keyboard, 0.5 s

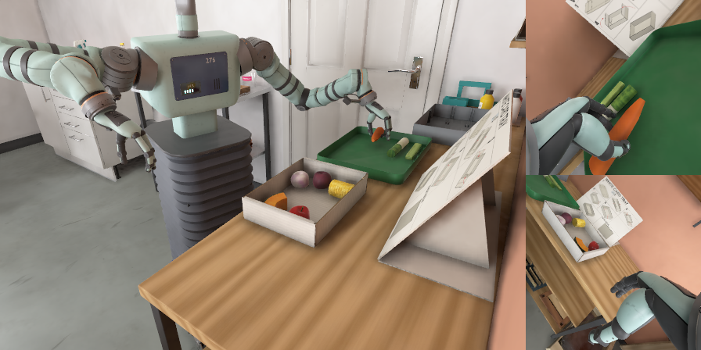R -278 276 626, 0 100 0, 89 0 -46, 65, tips 13 0 105, 18 77 106, 4 78 105. L 383 410 1082, 0 100 0, -79 0 61, 33, tips 14 -19 104, 17 -78 107, 3 -52 106. Base. Camera 1315, -2 45 89, 100 4 0

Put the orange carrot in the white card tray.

L> r19 x15 thumb -2 -2 0 index 0 2 0 middle 0 1 1
